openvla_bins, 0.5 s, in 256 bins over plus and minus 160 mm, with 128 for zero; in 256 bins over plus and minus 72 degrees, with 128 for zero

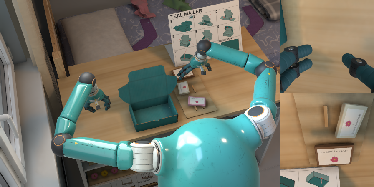R 284 -106 1976, -6 47 88, -96 23 -19, 126, tips 0 -85 140, 12 84 141, -12 83 141. L -195 70 1810, 13 54 83, -95 31 -5, 43, tips 0 30 145, 12 -29 147, -12 -30 147. Base. Camera 2374, -3 -64 -76

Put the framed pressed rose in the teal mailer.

107 114 154 131 130 128 255 128 127 127 128 128 128 128 128 128 128 128 128 128 128 128 86 128 128 128 128 128 128 128 128 128 128 128 128
